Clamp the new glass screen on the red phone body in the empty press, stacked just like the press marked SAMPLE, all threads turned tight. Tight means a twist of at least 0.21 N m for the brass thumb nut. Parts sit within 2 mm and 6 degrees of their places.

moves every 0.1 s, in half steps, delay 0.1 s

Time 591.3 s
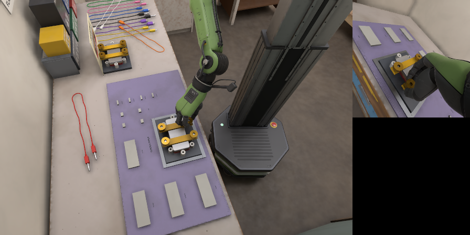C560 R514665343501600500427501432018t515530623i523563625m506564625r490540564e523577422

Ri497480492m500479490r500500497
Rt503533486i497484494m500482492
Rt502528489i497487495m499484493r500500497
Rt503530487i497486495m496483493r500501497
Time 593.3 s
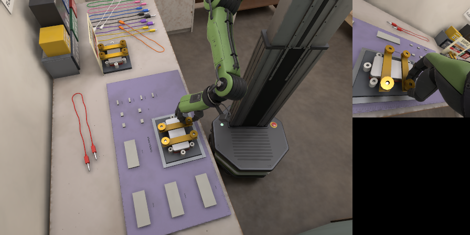C560 R514665343501600501402501521016t508531623i524561625m510563625r490543556e538596409

R500500500500500500500
Rt520540478m495479489
hold
Rt520541478m494479489
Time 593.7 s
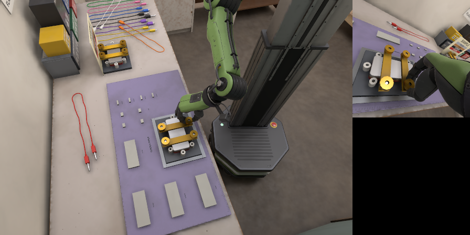C560 R514665343501600501402500521016t510531623i524562625m511562624r490543556e538596409

hold
hold
R500500500
Ri496478490m497481490
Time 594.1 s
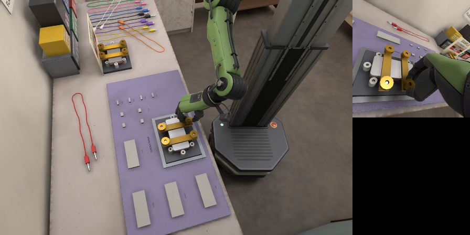C560 R514665343501600501402500521016t511531623i524563625m508562625r490543556e538596409

hold
hold
Rt517541477i499474489m502494498
Rm503500501
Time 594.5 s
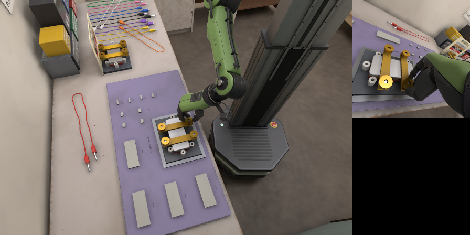C560 R515665344501600501402500520010t516532623i519564625m503550619r490543556e537596410

Rm502507505
Rt511538478i502474489m501504502
Rt507523491i502484495m500501500
Rt501502499i499498499m500497498
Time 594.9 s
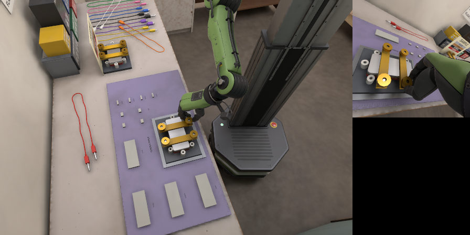C560 R515665345500600502402500521011t519533623i521565625m506553622r490543556e538596410

Rt499499500i497501500m499498499
Rt500499499i499503500m500501499
Rt502499499i499504500m500503500
R498500489t502494500i499509500m500512502r500499502
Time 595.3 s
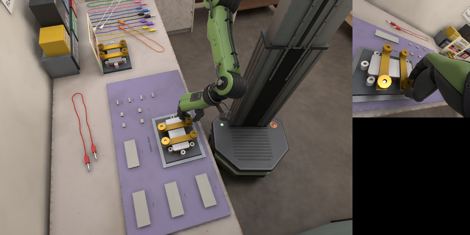C560 R514665345500600501402500521015t516528623i519566625m505551620r490543556e538596410

Rt501491501i501513500m500520504r500499505
Rt499491501i502508500m501524504r500498507
Rt498496501i504500500m502520503r500498506
Rt498500500i502495500m501505501r500499505
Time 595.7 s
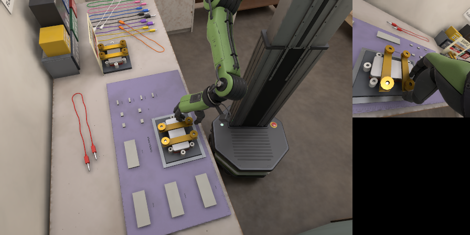C560 R514665343500600501402500521040t517520624i520577625m505573624r490541561e538596409

Ri502495500m500497501
Ri502497500m500494500r500500502
Ri502499500
Rr500500501
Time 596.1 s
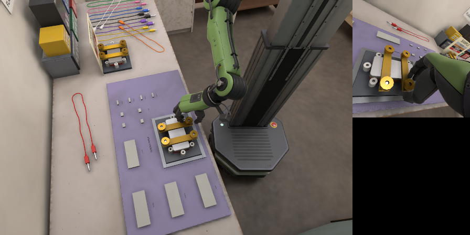C560 R514665343500600501402500521037t515521624i523572625m506573625r490540565e538596409

hold
hold
R502498499499486498500
R501496497499466498500
R501494497499452498500
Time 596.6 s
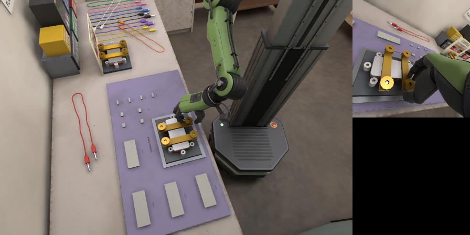C560 R514665343501600500402501518036t515521624i524572625m506573625r490540566e537595410

R502494499499446498500
R503496501499446498500
R503498501500446500500
R502500499500448500500
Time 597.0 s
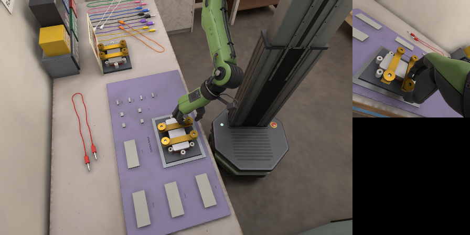C560 R514664343501600500402501481036t515521624i524572625m506573625r490540566e532589417

R500504500500448500500
R500506500500448500500
R500506500498446501500
R500502500497460499500
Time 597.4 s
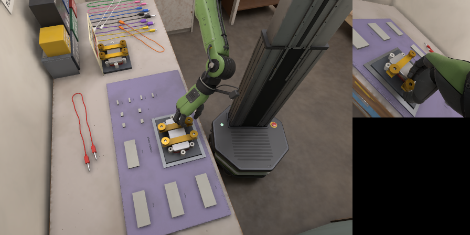C560 R514665343501600501416501446036t515521624i524572625m506573625r490540566e526581421

R501500502499480498500
R501500502500496500500
hold
hold
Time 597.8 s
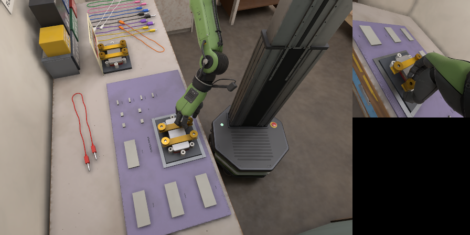C560 R514665343501600501427501431036t515521624i524572625m506573625r490540566e523577422

hold
Rt500503500i500497500m500497500
Rt500504500i500496500m500496500
Rm500496500
Rt500504500i500496500m500496500
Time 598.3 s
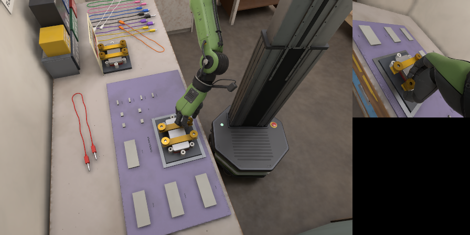C560 R514665343501600501427501432031t515523624i524569625m506570625r490540566e523577422

Ri500496500m500496500
Rt500503500i500496500m500496500
Rt500503500i500498500m500496500
Rt500503500i500501500m500501500
Rt500504500m500501500
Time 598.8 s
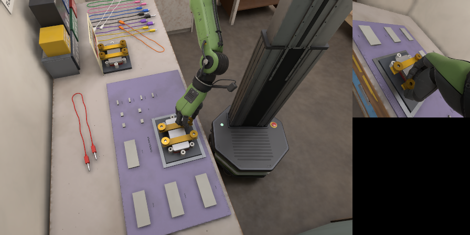C560 R514665343501600501427501432023t515527624i524565625m506565625r490540566e523577422

Rt501514496i499492498m500493497r500500499
Rt503529489i498484495m499484494r500500497
Rt505540479i497477491m499479490
R501500497t505539480r500500497
